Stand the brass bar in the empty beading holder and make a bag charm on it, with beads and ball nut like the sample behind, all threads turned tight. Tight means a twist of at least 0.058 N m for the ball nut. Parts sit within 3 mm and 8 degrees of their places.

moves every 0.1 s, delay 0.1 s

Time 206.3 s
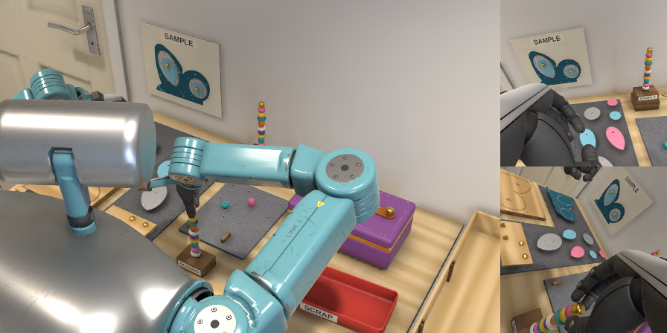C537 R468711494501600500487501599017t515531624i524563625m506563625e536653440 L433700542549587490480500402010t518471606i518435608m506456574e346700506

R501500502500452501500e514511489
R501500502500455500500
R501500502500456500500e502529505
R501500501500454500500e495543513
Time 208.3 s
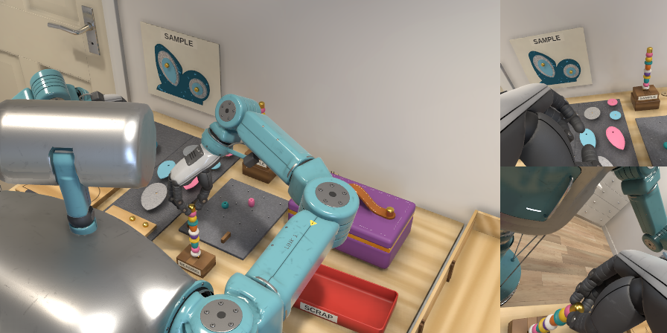C537 R469711495500600500404500473006t515537623i523558625m506557624e529674448 L433700542549587490480500402010t518471606i518435608m506456574e346700506

R500500499500519500500t502521492i498488496m500490496e516496489
R501500500500528500500t501515494i499490497m500493497
R501500500500535500500t501514495i498491497
R500500499500538500500t502513495i499493497m500494497
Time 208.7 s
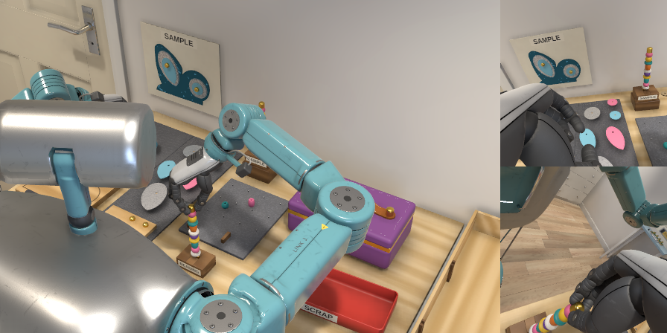C537 R469712495500600500400500505004t514537623i524557625m506556624e535673443 L433700542549587490480500402010t518471606i518435608m506456574e346700506

R500500499500539500500t503512496m500494498e518481481
R500500499500539500500
R499500499500537501500t503514495m499493497
R499500500500530501500
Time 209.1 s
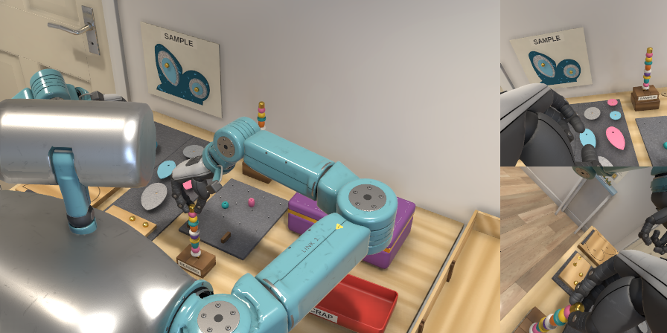C537 R469712495501600500418501557005t514536623i524557624m507557625e543666436 L433700542549587490480500402010t518471606i518435608m506456574e346700506

R500500500500521501500
R500500500500511500500
Rt502509497i499496499m500496498
Rt501502500i500499500m500499500
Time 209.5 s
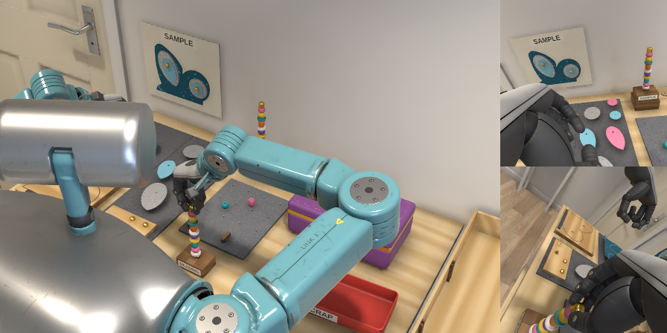C537 R469712495500600501436500577005t514537623i524557624m506556625e544660434 L433700542549587490480500402010t518471606i518435608m506456574e346700506

Rt500499500i500501500m500501500
Rt500498500i500501500m500501500
R500500500t500498500i500502500m500502500
Rt500498500i500503500m500503500
Rm500503500
Rm500503500
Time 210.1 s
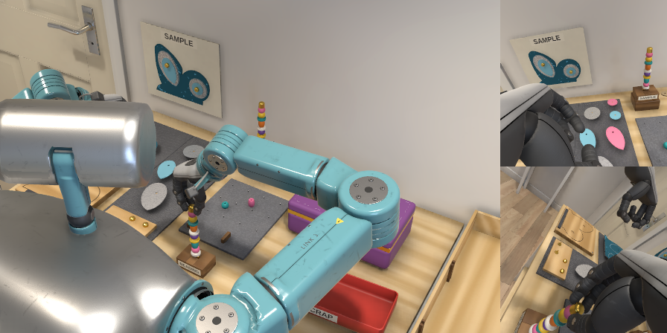C537 R469711495500600500436500577010t513534624i524559625m506559625e543660434 L433700542549587490480500402010t518471606i518435608m506456574e346700506

Rt501498500i500502500
Rm500502500
Rt501498501i499502501
Rt501499501
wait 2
Rt501502500i500498500
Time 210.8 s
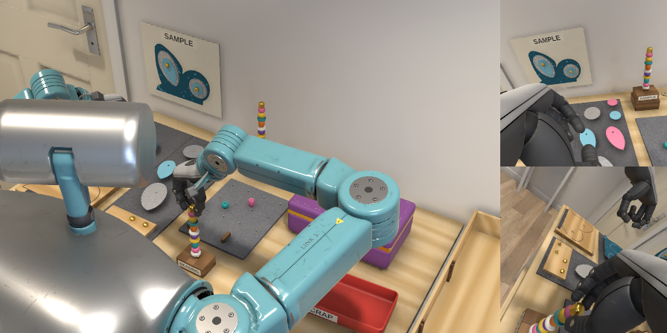C537 R469711495500600500436500577017t515531625i524563626m506563625e543660434 L433700542549587490480500402010t518471606i518435608m506456574e346700506

Rt500505500i500494500m500496501
hold
Rm500496501
Rt501505499i500496499m500498499
R500500500500506500500t501508497i499496498m500498498
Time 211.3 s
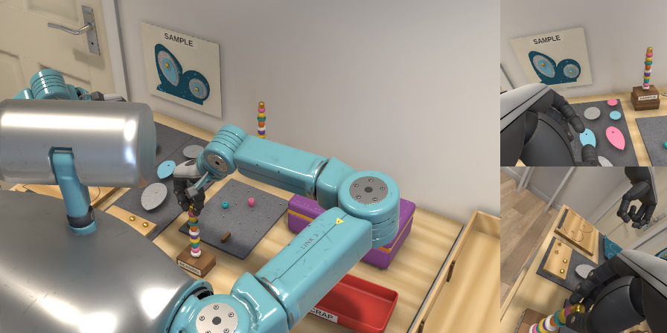C537 R469711495500600500436500577009t515535625i524558626m506559626e543660434 L433700542549587490480500402010t518471606i518435608m506456574e346700506

R500500500500514500500t501505499i500497499m500499499e498491500
R499500499500524500500t501505499i499496499m500498499
R499499500500532500500t501506499i499495499m500497499
R499499500500537500500t502507498
